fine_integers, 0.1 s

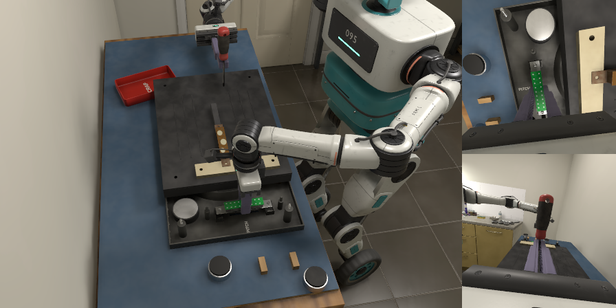R 447 -183 225, 27 96 -6, 96 -27 0, 5. L 562 195 56, 0 0 -100, -27 -96 0, 23. Base. Camera 901 807 1020, -30 -61 -74, -90 43 1
44679,-18281,22504,-14563,-11026,-13732,499,56161,19509,5616,-31122,4272,53,2342,0,0,0

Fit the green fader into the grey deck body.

44660,-18291,22535,-14551,-11021,-13740,4,56148,19523,5383,-31121,4277,-6,1653,1,-8,-2
